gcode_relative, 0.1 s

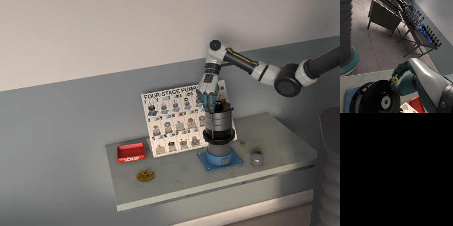R 529 -321 281, 0 0 -100, 17 99 0, 14, tips 15 31 124, 24 61 125, 6 60 125, -10 43 56, -22 42 51. Base. Camera 259 943 880, 30 -85 -43, -95 -29 -9

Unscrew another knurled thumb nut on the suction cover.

G91 G1 X0.7 Y-0.4 Z0.1 A0.0 B0.2 C-9.4 S21.4
M100 (thumb) 0.0 -2.1 0.3
M100 (index) -0.3 1.5 -0.1
M100 (middle) 0.0 2.3 0.1
